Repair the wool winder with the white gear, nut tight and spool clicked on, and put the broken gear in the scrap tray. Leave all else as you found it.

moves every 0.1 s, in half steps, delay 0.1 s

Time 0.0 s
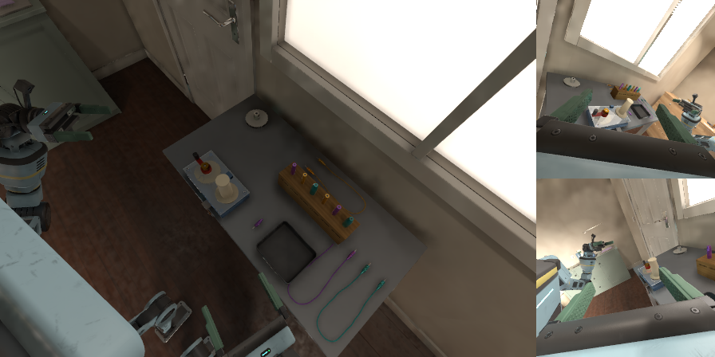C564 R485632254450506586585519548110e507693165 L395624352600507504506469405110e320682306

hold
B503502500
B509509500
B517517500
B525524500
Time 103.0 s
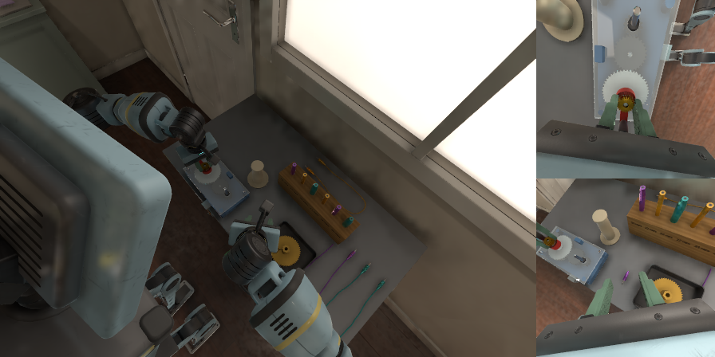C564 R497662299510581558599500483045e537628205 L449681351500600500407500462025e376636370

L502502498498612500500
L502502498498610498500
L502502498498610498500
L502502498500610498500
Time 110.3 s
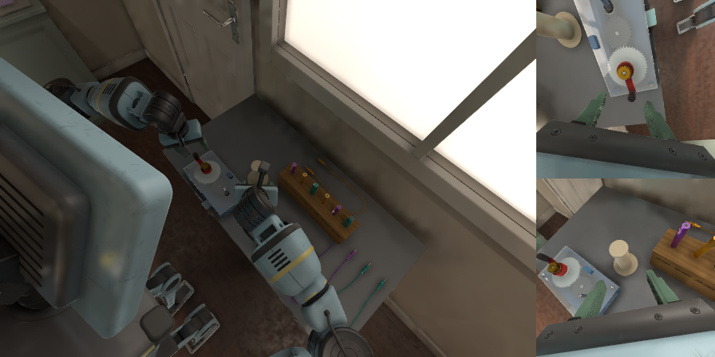C564 R494669334501575566600500498069e531634231 L442667360513598513407517467071e361629372

R498506530502498500500 L476494530501430478506
R499502514 L474494530498430476500
L472496530496430474506
R500500500502500500500 L474496530494430472500
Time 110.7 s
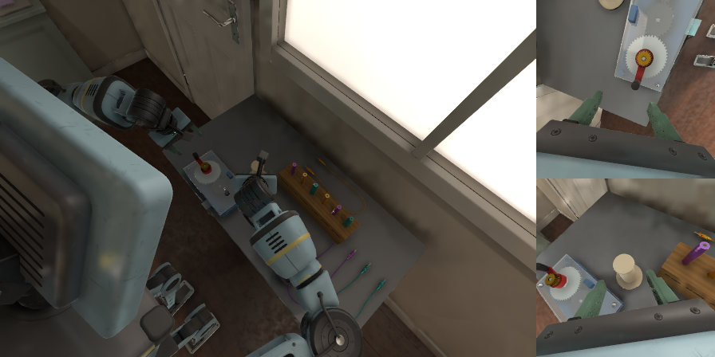C564 R494671340500574567600500499069e530635234 L436666366521595522440530426084e351631371

L474496532494432470506e447498489
L472496534494432470500
L470496534492434468507
L468498534490436467500
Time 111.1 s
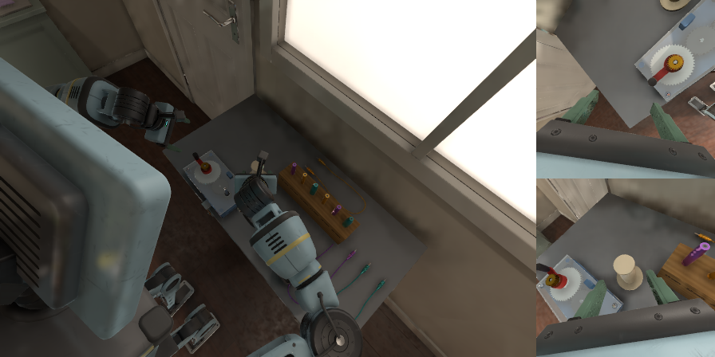C564 R494671339500574568600500499069e530635234 L430665373528591530491534406096e339631368

L468496536490436467506
L466496536488436465500
L466494538486438463505
L464494538486442463500
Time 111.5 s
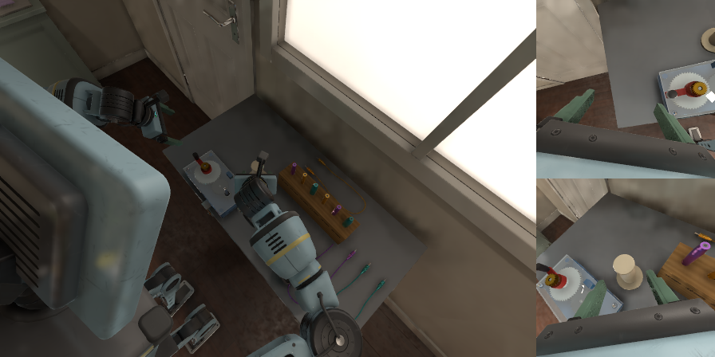C564 R494671339500574567600500499069e530635234 L423664381535586538543521412108e327632363

L464492538488448467500
L472492530490464477500
L481494519493478484500
L491498509497488492500
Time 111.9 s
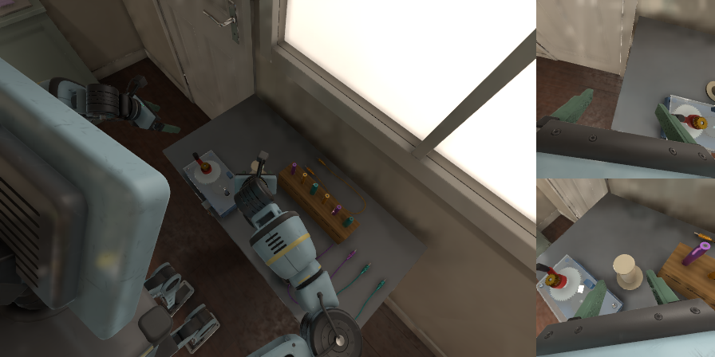C564 R494671339500574568600500499069e530635234 L417663388540581543572502430108e319631359

L498500502500496498500
hold
hold
R500506506
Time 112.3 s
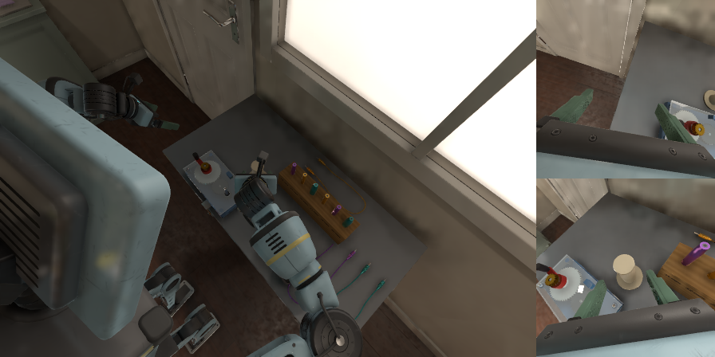C564 R494671339500574567600500499069e530635234 L416663388540580544574500433108e318631359

R501516516
R500530528
R501538538500500500497
R500538536
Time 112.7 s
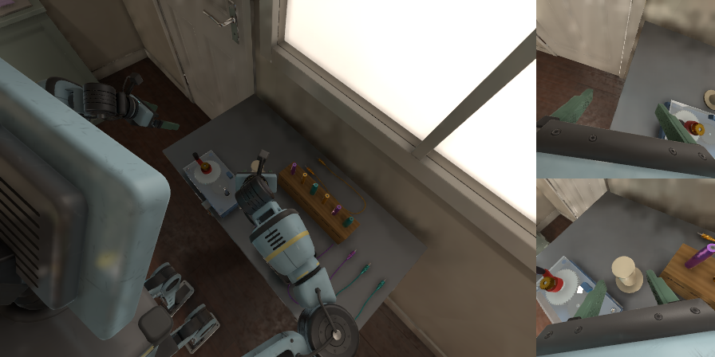C564 R494675344500574567600500499069e528638238 L416662388540580544574500433108e318631359

R500532530500500500492
R502528526
R502526524500500500496
R499522520
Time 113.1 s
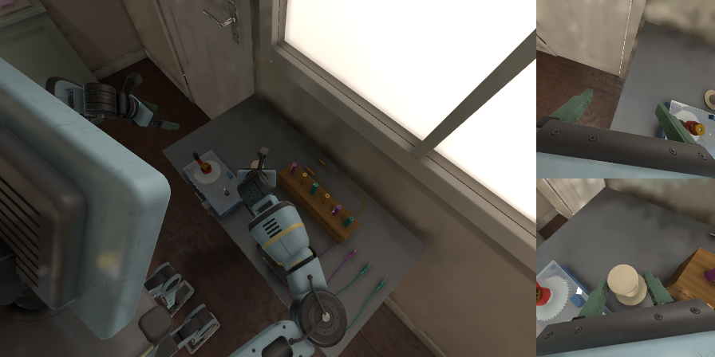C564 R494682350500574567600500499056e524642243 L416662388540580544574500433108e318631359

R499518516
R501510508
hold
hold
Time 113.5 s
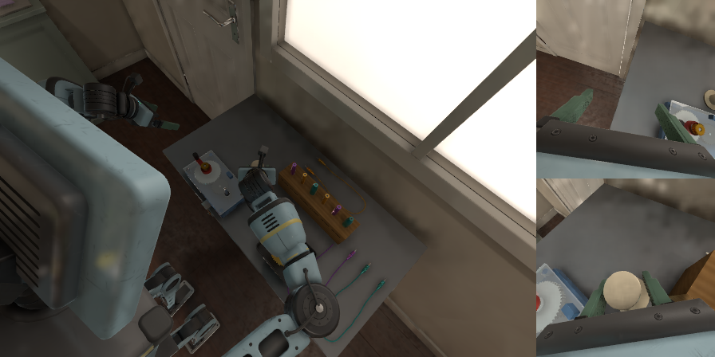C564 R494685353500574567600500499056e523643244 L416663388540580544574500433108e318631359

R500500500500500500460
R500500500500500500460
R500500500500500500460
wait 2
R500500500500500500460
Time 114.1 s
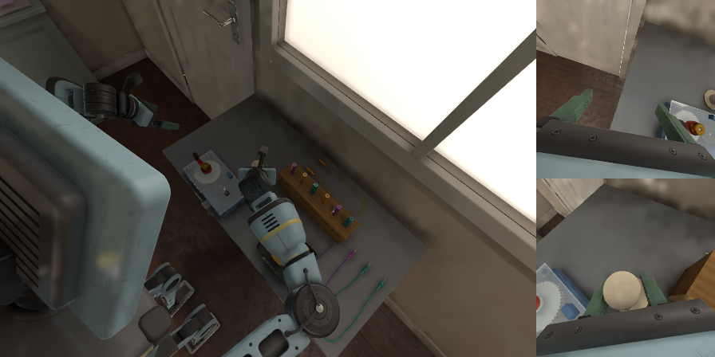C564 R494685353500574567600500499039e523643244 L416663388540580544574500433108e318631359

R500500500500500500490
R500500500500500500490
R500498500500500500490
hold
hold
R500500500
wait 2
R500488500
R498474500
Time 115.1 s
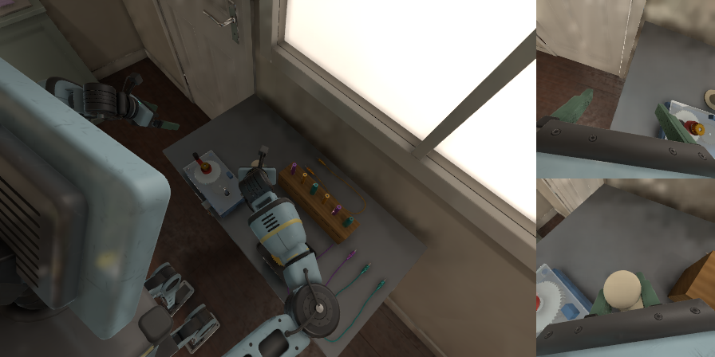C564 R494684353500574567600500499037e523643244 L416663388540580544574500433108e318631359

R494450494500498500500
R485432487500496500500e510458497
R470416476500494500500
R454416465500492500500
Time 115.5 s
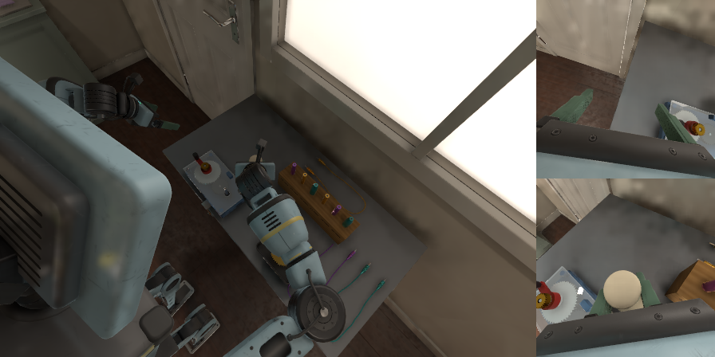C564 R491671350499574567600500502037e525635243 L416663388540580544574500433108e318631359

R437428454500488500500
R428452447500486500500
R424476443500488500500e504482494
R428496447500490500500e505490492
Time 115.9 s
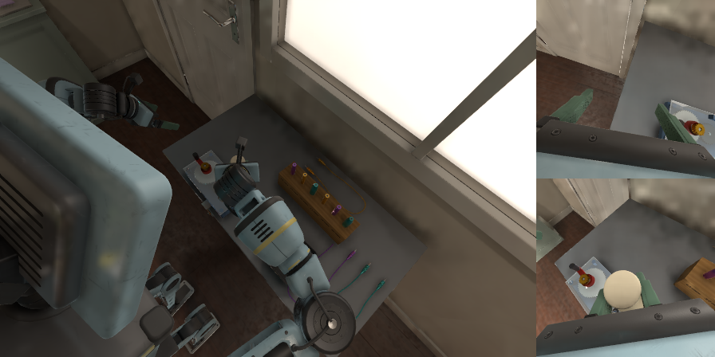C564 R476659339493574567599500511037e527629241 L416663388540580544574500433108e318631359

R449508461498492502500
R470510476
R485508489
hold
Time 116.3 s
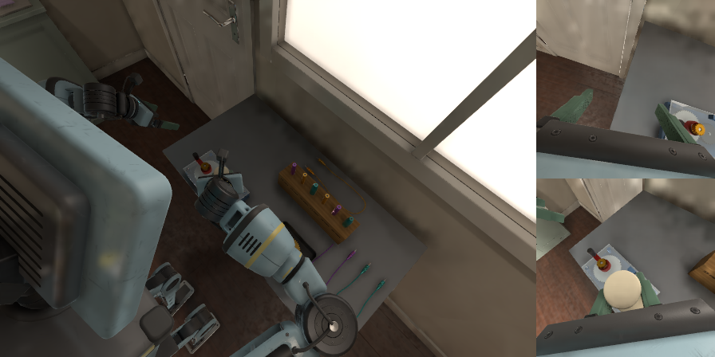C564 R468661333490574567599500514037e527630241 L416663388540580544574500433108e318631359

hold
hold
R500506502
R498514502500498498500
R498526502
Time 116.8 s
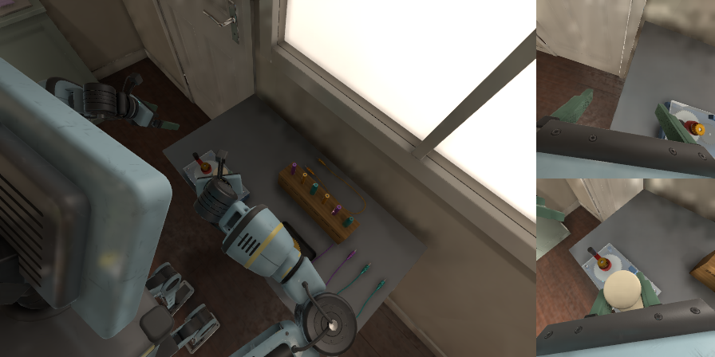C564 R468662334490574566599500515037e527631241 L416663388540580544574500433108e318631359

R500532502
R500536500
R500536500
R500532498
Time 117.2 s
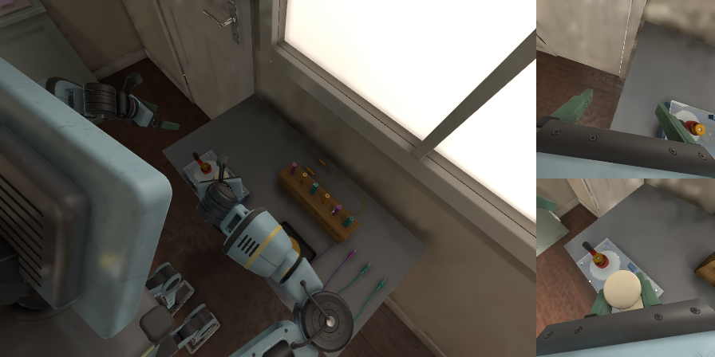C564 R468670334490574566599500515037e526635241 L416663388540580544574500433108e318631359

R500524500
R500518500
R500520498
R500526498
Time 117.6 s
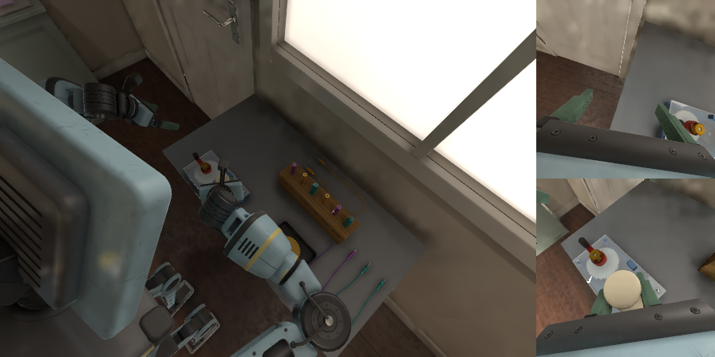C564 R468672334490573568599499515037e526638240 L416662388540580544574500433108e318631359

R500532498
R500532500496500500500e500508500
hold
hold
